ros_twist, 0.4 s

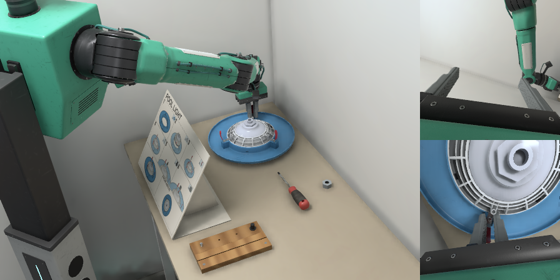R 714 -281 48, 0 0 -100, -73 68 0, 13. L 412 -59 407, 57 -78 27, 14 -23 -96, 110. Base. Camera -864 -1083 1202, 69 44 -58, 47 -88 -10

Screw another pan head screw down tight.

right_twist: {linear: {x: 0.000, y: -0.001, z: 0.000}, angular: {x: 0.00, y: 0.00, z: -0.23}}
right_gripper: {position: 0.007}
left_twist: {linear: {x: 0.000, y: 0.000, z: 0.000}, angular: {x: 0.00, y: 0.00, z: 0.00}}
left_gripper: {position: 0.110}
cmd_vel: {linear: {x: 0.000, y: 0.000}, angular: {z: 0.000}}
